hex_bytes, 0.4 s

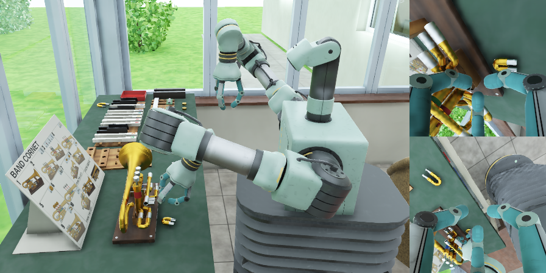R 76 418 1157, 0 100 0, 53 0 -85, 31, tips 0 -24 147, 21 12 147, -20 12 147. L -128 658 924, -54 84 -3, 84 54 5, 20, tips 0 18 133, 15 -8 132, -16 -9 133. Base. Camera 735, 0 43 90, 100 0 0

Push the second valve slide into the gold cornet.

8047FE800800800800C658008008008008008008008008007AE8A981C696805862B6780089B8008877AD7FE7747A8801800800800
